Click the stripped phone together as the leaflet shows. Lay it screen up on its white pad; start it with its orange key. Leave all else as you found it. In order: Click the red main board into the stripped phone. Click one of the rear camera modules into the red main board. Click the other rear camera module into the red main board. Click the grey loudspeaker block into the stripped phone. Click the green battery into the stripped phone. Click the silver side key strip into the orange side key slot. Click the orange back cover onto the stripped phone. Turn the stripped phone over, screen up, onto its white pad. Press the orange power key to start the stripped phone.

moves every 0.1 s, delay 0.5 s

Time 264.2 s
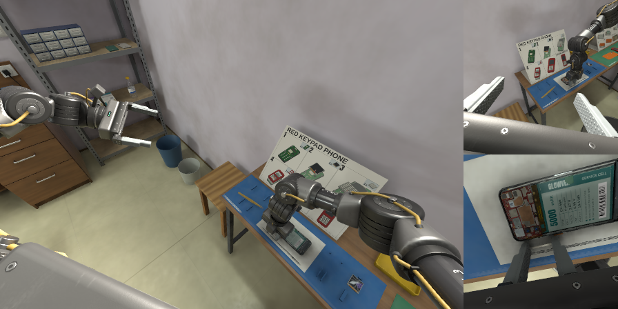C544 R540692333500600500565500424034e580594298 L439587372592538513503526403110e353563300

hold
R500496500
R500489500
R500478500
R500471500e509481506
R500466500e509476508
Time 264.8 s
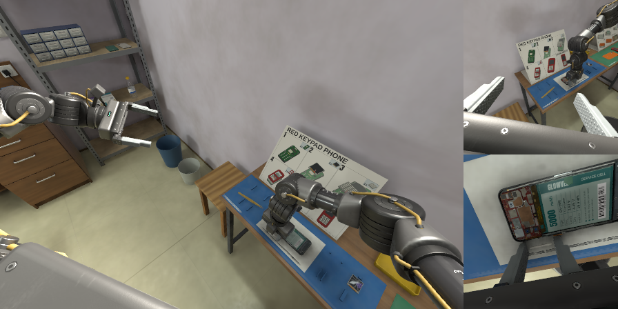C544 R540692333500600500565500424041e580594298 L439587372592538513503526403110e353563300

R500468499e507473509
R500475500e506475507
R500484500e503482505
R500492500e502491502
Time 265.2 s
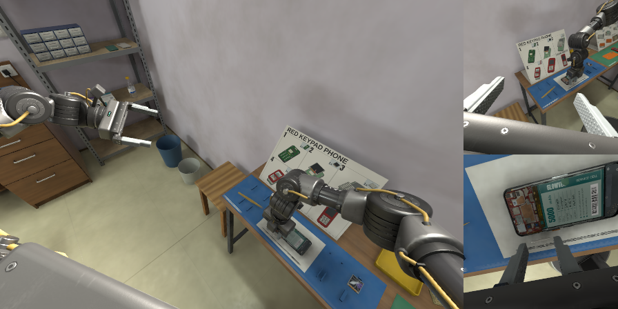C544 R540685333500600500565500424041e582592298 L439587372592538513503526403110e353563300

R500497500500500500500
hold
hold
B500500497
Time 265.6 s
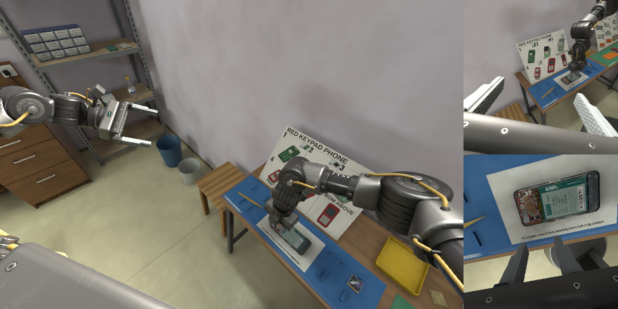C544 R540674333500600500565500424041e586581301 L439587372592538513503526403110e353563300

B500500487
B500500471
R502500500 L503500500 B500500457
R504501500 B500500445
B500500436
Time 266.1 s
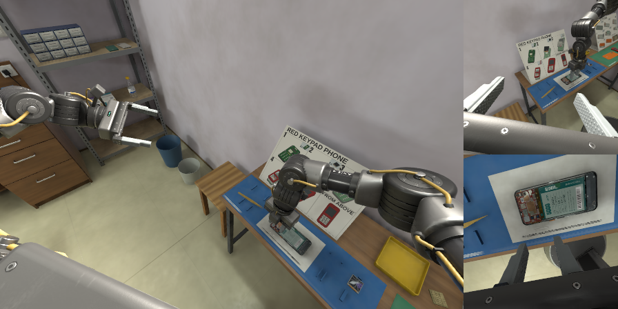C544 R540672333500600500565500424041e586579302 L439587372592538513503526403110e353563300

R501500499 L502499500 B500500428
R500499499500501500500 B500500426
B500500426
B500500430
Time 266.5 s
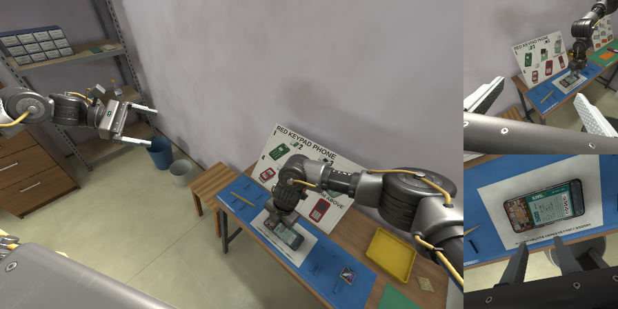C544 R541672333500600500565500424041e587579302 L439587372592538513503526403110e354563300

B500500436
B500500446
B500500458
L498500499 B500500472
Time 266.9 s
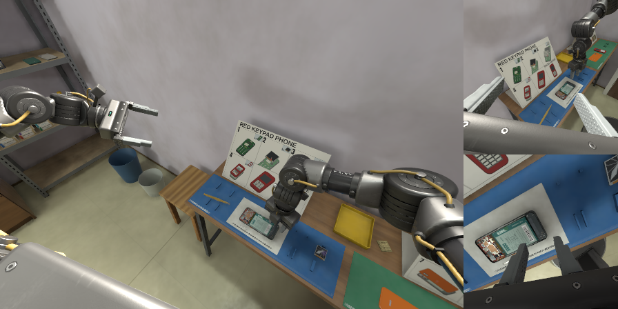C544 R541672333500600500565500424041e586579302 L440587372592538513503526403110e353563301

R498500500 B500500487
R498500500500499500500 L497500499
hold
hold
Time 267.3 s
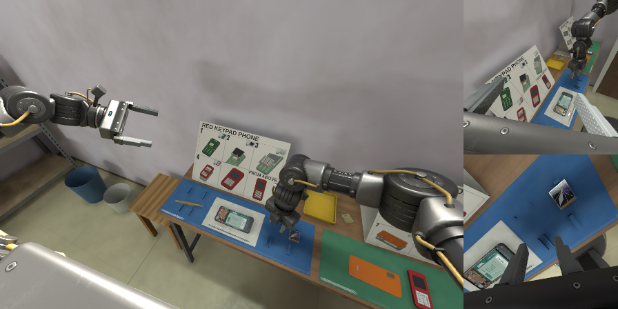C544 R540672333500600500565500424041e586579302 L439587372592538513503526403110e353563301

hold
hold
R499500500501498500500 L499501500500498501460
R496500501501495499483 L497503500500495501460
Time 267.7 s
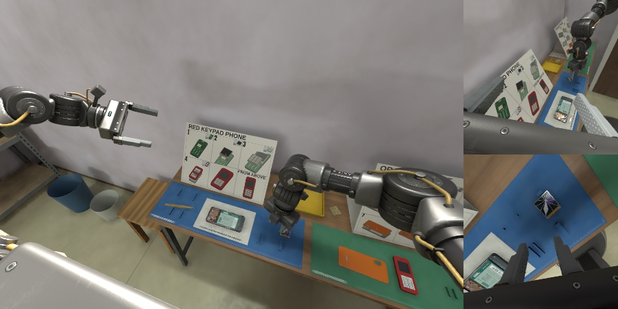C544 R540672333500600500565500424041e586579302 L439587372592538513503526403110e353563300

R494499502502492498500 L496506499499491502460
R492499502503489497500 L496508499499488503460e495440488
R491499503505486496500 L497509498498486503460e500447492
R489500504505484496500 L495509500498482503466
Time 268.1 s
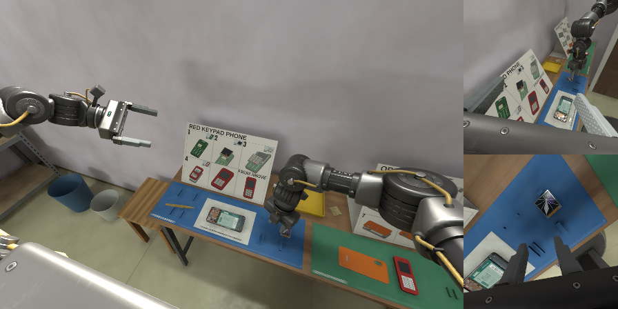C544 R540672333500600500565500424041e586579302 L439587372592538513503526403110e353563300

R488499504505482496500 L493512500498481504500
R487499504506482497500 L492512500498481504500
R487500504506482497500 L492513499497481504500
R487500504506482498500 L493512499497481504500
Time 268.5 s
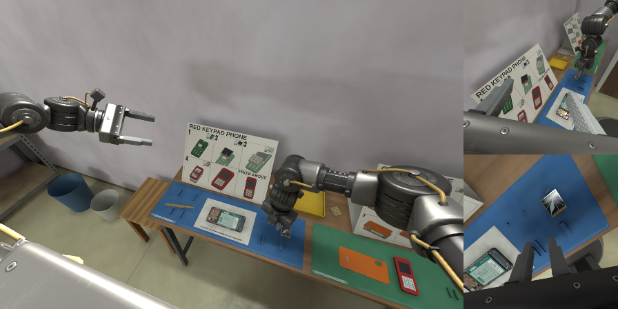C544 R538672334503600504575500434024e582578304 L438590372587542525516525404069e351542295

R488500504507482498500 L494512499497481504500
R488501505507482498500 L495512499497481503500
R487502505507482499500 L494513499496481503500
R487502504507482500500 L494513499496481503500
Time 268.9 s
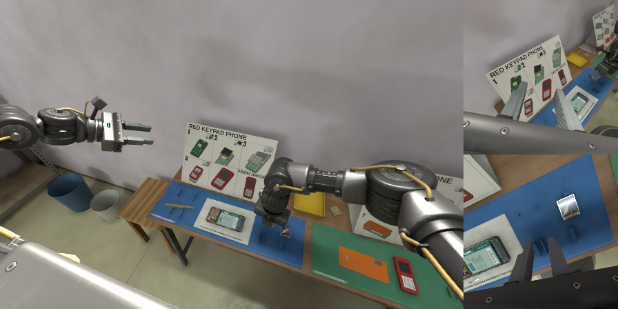C544 R532672336506599513589500455024e577576305 L435595372575547546540523411042e351533292

R487502504507482500500 L495513499496481503500
R488502504507483500500 L496513498495482502500
R490502503506485500500 L497511499496484502500
R492502503504488501500 L497509499497487502500
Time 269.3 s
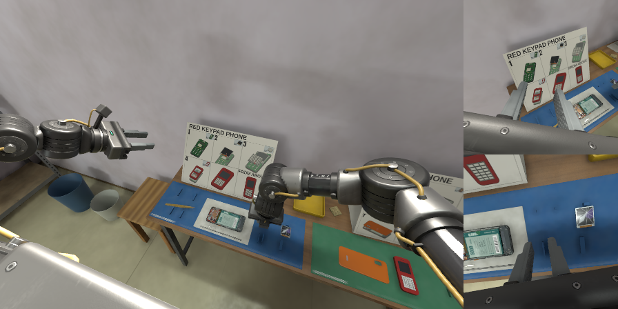C544 R527672337505597523597500478024e575576306 L432600372559552561560522423042e351532292

R492502503504490501500e502498500 L496508498497489501500
R492502502504489501500e502497500 L496509498497488501500e505565510
R491502502505487501500 L497510498496486501500e515571523
R491503503505486502500 L499509499496486501500
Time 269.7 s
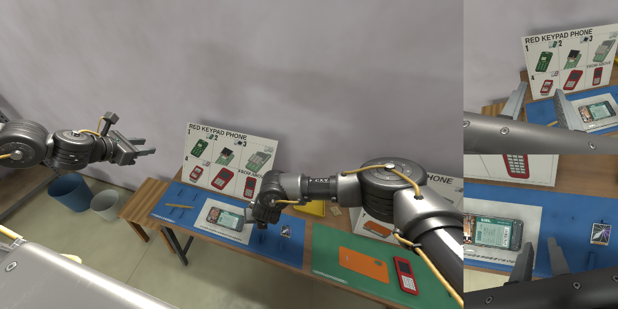C544 R522673339499594533600500504024e575576306 L430605371539559571578520440042e351538294

R493503503504489502500 L500507501497488501500
R497502502502493502500 L501506501498492501500e520511526
R497502501502495501500 L502505500498494501500e514493524
R496501501502495501500 L500504499498495501500e510479521
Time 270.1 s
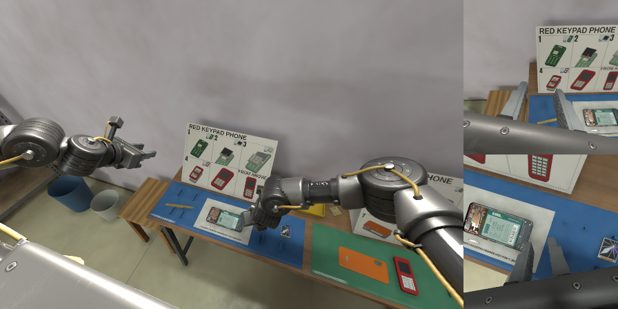C544 R518674341492592538598500521024e576575306 L428609370525562574587519455042e351557297

R494501501502494501500 L498504499498494500500e509473519
R496501501502494501500 L498505499498494500500e509471517
R497502501502495501500 L499505499498494500500e512470518
R497502501502495501500 L500505498498494500500e514468521
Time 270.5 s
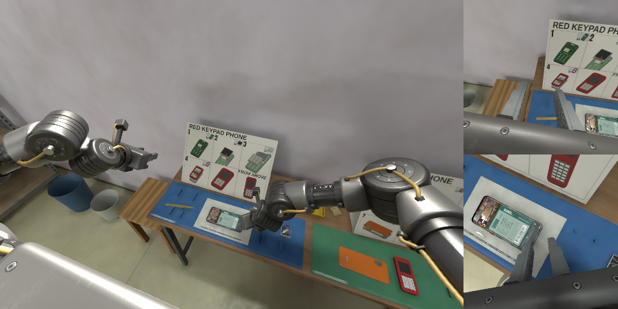C544 R515675341484590541593500536024e577576305 L428612370512565575593518469042e360573309

R496502501502494501500 L499505498498494501500e519466524
R496502501502494501500 L498505498498494501500e521467524
R496502501502494502500e507508496 L498504499498493500500e524469522
R495502501502493502500e509510495 L498504499498493500500e526472521
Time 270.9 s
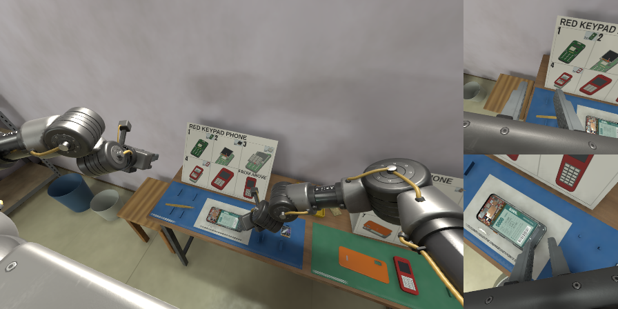C544 R514676342479588542590500544024e578576305 L428614370506567574596517476042e364563317

R495503502502492502500e507509496 L499506499497491500500e534470525
R491504503504488503500e506508496 L499510498496487500500e552465532
R488506504505484504500e508514493 L499512498495483500500e564467533
R489507505505482505500e508516493 L501513497495481500500e564474529
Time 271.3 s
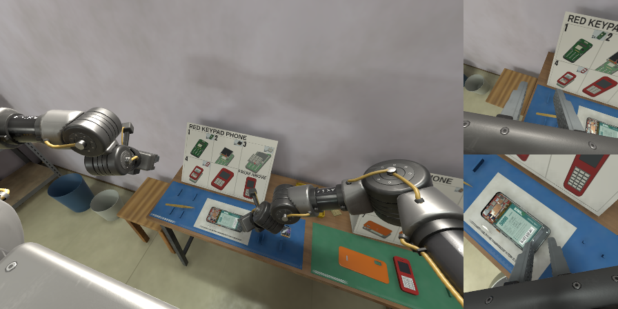C544 R512677343475587543586500551024e579577305 L428616370500568573597517485042e371549326

R489507504504482506500e505515493 L502513496495480499500e559480521
R487507504504482506500e502517492 L502514495495480498500e552484515
R486508504504482506500e498517493 L502514495495481498500e540492511
R487509504504482506500 L502515495495481498500e528501508
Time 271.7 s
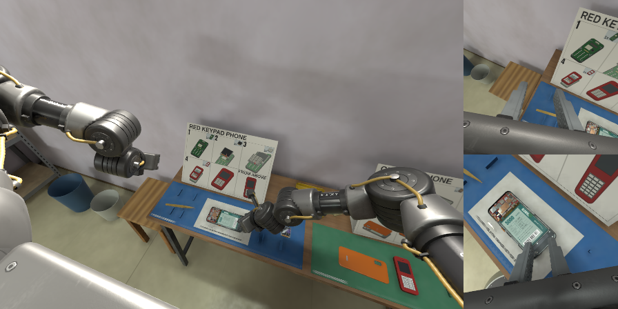C544 R509678344466584542578500562024e582581303 L428619369490571570599515498042e386536337

R488508504503484505500 L503515496496481497500
R491509503502487504500 L505514496496481497500
R494509502502490504500 L506514495496481496500
R496510500501494503500 L506514494497481496500
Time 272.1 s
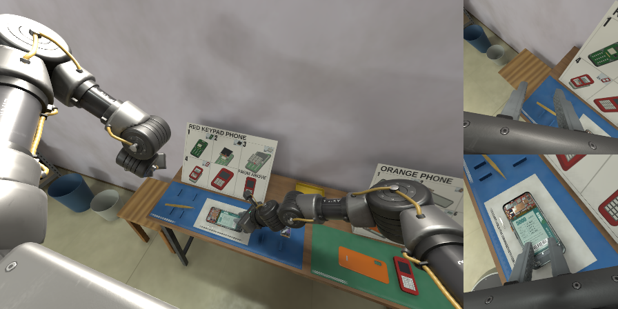C544 R503681346449578536559501581024e583588299 L427625368473576560596514525042e410527345

R498510500e494512495 L507515494497482496500
R499507500500499500500e497511495 L507515494497482496500
R500506500 L508515494498481496500
R500507500 L508515495498481496500
